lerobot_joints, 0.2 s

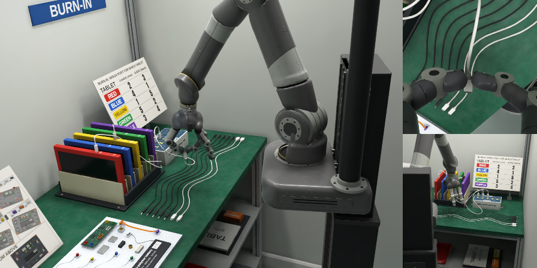R joints 29 17 2 128 -8 30 125, 465 -206 156, 15 -7 -99, -92 -37 -11, 4, tips 0 -15 159, 30 95 176, 0 12 161, -30 95 177. Torso joints 784. Base. Camera 108 1139 854, 19 -89 -41, -98 -19 -6
{"j1.pos": 29.4, "j2.pos": 17.0, "j3.pos": 2.4, "j4.pos": 128.0, "j5.pos": -8.2, "j6.pos": 29.6, "j7.pos": 124.7, "grip.pos": 3, "thumb_x.pos": 0.0, "thumb_y.pos": -15.4, "thumb_z.pos": 158.9, "index_x.pos": 30.3, "index_y.pos": 95.2, "index_z.pos": 176.3, "middle_x.pos": 0.0, "middle_y.pos": 11.9, "middle_z.pos": 160.5, "ring_x.pos": -30.3, "ring_y.pos": 94.5, "ring_z.pos": 176.6, "t1.pos": 784.3, "forward.pos": 0.0, "left.pos": 0.0, "turn_left.pos": 0.0}

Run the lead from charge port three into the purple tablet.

{"j1.pos": 29.6, "j2.pos": 12.6, "j3.pos": 2.5, "j4.pos": 130.2, "j5.pos": -9.4, "j6.pos": 20.0, "j7.pos": 121.6, "grip.pos": 0, "thumb_x.pos": 0.0, "thumb_y.pos": -1.5, "thumb_z.pos": 149.8, "index_x.pos": 30.3, "index_y.pos": 95.2, "index_z.pos": 176.1, "middle_x.pos": 0.0, "middle_y.pos": -8.0, "middle_z.pos": 148.3, "ring_x.pos": -30.3, "ring_y.pos": 94.3, "ring_z.pos": 176.7, "t1.pos": 784.3, "forward.pos": 0.1, "left.pos": 0.0, "turn_left.pos": 0.0}
